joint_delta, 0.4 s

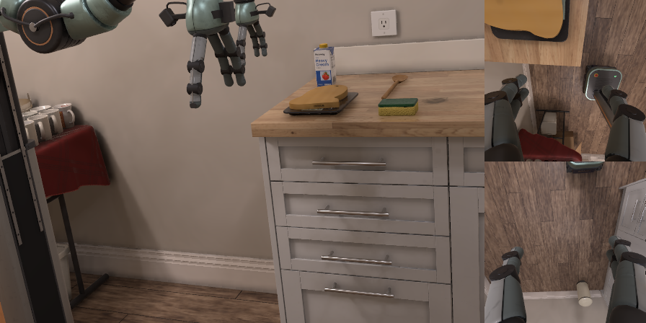R joints 57 0 58 0 -116 -90, 656 -237 1163, 0 0 -100, 0 100 0, 126, tips 0 -75 146, 12 74 147, -12 74 147. L joints -7 74 107 72 -88 106, 403 494 1089, 0 2 -100, 0 -100 -2, 116, tips 0 67 146, 12 -66 147, -12 -66 147. Torso joints 887. Camera 1132 -1160 1362, -41 86 -30, 91 40 -12

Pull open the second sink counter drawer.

R501501499501501500500 L660241498201288432473t500488500i500517500m500517500
